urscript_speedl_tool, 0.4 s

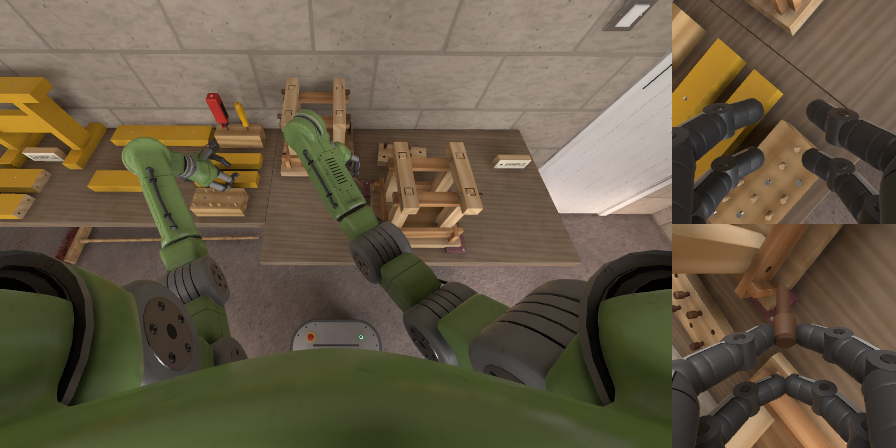R 43 609 490, 44 87 25, -64 49 -59, 11, tips 18 -12 146, 18 14 147, -18 7 143, -18 -6 144. L -337 611 489, 26 83 50, 63 25 -73, 27, tips 19 21 147, 18 -21 147, -18 -21 147, -18 21 147. Base. Head 0 63. Camera 813, 0 89 46, 100 0 0

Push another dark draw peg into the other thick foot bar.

speedl(in_tool([0.000, -0.003, 0.002, 0.01, 0.00, 0.00]), a=5) # right
rq_move(255) # right
set_thumb([0.000, 0.000, 0.000]) # right
set_index([0.000, 0.000, 0.000]) # right
set_middle([0.000, 0.000, 0.000]) # right
set_ring([0.000, 0.000, 0.000]) # right
speedl(in_tool([0.003, 0.000, 0.002, 0.00, 0.00, 0.00]), a=5) # left
rq_move(201) # left
set_thumb([0.000, 0.000, 0.000]) # left
set_index([0.000, 0.000, 0.000]) # left
set_middle([0.000, 0.000, 0.000]) # left
set_ring([0.000, 0.000, 0.000]) # left
set_base([-0.078, 0.050, -0.001])
set_head([0.00, 0.00])
